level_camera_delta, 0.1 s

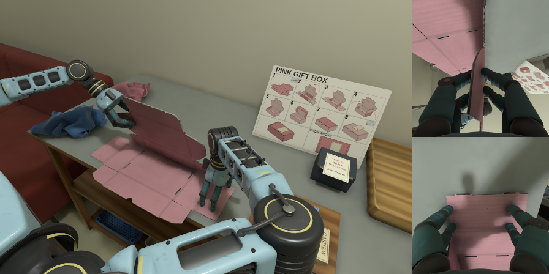R 64 599 457, 0 100 -1, -50 -1 -86, 92, tips 19 -54 131, 19 55 131, -19 55 131, -19 -54 131. L -227 468 637, 68 69 -24, 53 -23 82, 0, tips 19 7 131, 19 -7 130, -19 -4 129, -19 11 131. Base. Camera 614, 3 63 78, 100 -5 0

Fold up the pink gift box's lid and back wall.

R501508500501500500485t500502500i500495502m500491502r500500501 L505497508496495497500t501485492i498518490m498512493r498488495 B500500500
